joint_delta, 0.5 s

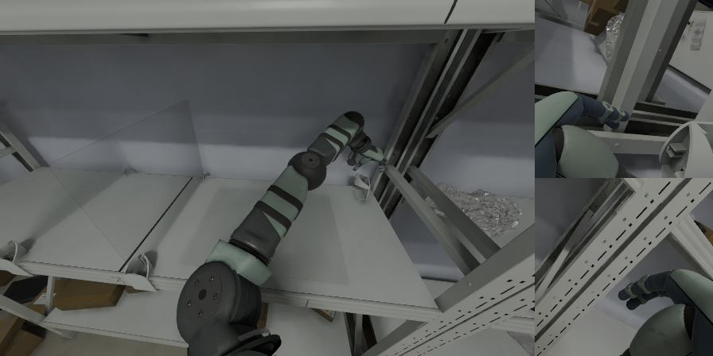R joints 47 76 74 119 -21 6 -117, 377 -193 848, 23 35 -91, 76 51 39, 70, tips 12 -2 104, 20 81 106, 6 80 105, -8 34 55. L joints 113 34 63 22 53 -36 -124, 687 446 1180, 28 22 -93, -82 56 -11, 78, tips 13 7 104, 20 -83 106, 5 -85 105, -8 -33 55. Torso joints 802. Base. Head 65 36. Camera 91 80 1552, 34 74 -58, 91 -42 0

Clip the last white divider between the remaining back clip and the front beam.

R500500500500500500500501t500500500i500500500m500500501r500500500 L466544569551495559472501t500500500i500498499m500500500r500500500 B500500500 E500500
